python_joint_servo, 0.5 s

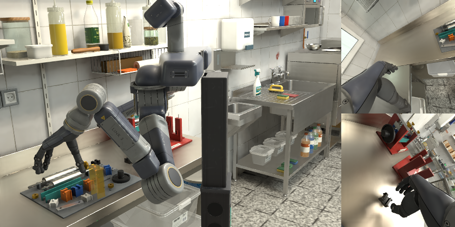R joints 64 67 -110 81 45 -99 129, 391 -440 80, -15 2 -99, -23 -97 1, 37, tips 15 21 124, 20 73 125, 4 73 125, -12 75 122, -28 76 109. L joints 107 57 -41 116 79 -108 -11, 282 459 364, 0 0 -100, -100 0 0, 96, tips 15 12 123, 21 -106 124, 4 -106 125, -13 -107 122, -28 -104 102. Torso joints 786. Base. Camera -209 1326 768, 19 -95 -26, -98 -19 -3
right.servo_j([1.117, 1.170, -1.919, 1.416, 0.781, -1.721, 2.251])
right.gripper.move(0.037)
right.move_thumb(0.015, 0.021, 0.124)
right.move_index(0.020, 0.073, 0.125)
right.move_middle(0.004, 0.073, 0.125)
right.move_ring(-0.012, 0.075, 0.122)
right.move_little(-0.028, 0.076, 0.109)
left.servo_j([1.863, 0.994, -0.717, 2.017, 1.384, -1.879, -0.189])
left.gripper.move(0.096)
left.move_thumb(0.015, 0.012, 0.123)
left.move_index(0.021, -0.106, 0.124)
left.move_middle(0.004, -0.106, 0.125)
left.move_ring(-0.013, -0.107, 0.122)
left.move_little(-0.028, -0.104, 0.102)
torso.move(0.786)
base.move(0.000, 0.000, 0.000)

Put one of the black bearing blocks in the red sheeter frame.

right.servo_j([1.035, 1.106, -1.831, 1.208, 0.863, -1.780, 2.351])
right.move_index(0.021, 0.073, 0.125)
right.move_middle(0.004, 0.073, 0.126)
right.move_ring(-0.012, 0.074, 0.122)
right.move_little(-0.027, 0.076, 0.109)
left.servo_j([1.864, 0.994, -0.717, 2.017, 1.385, -1.880, -0.190])
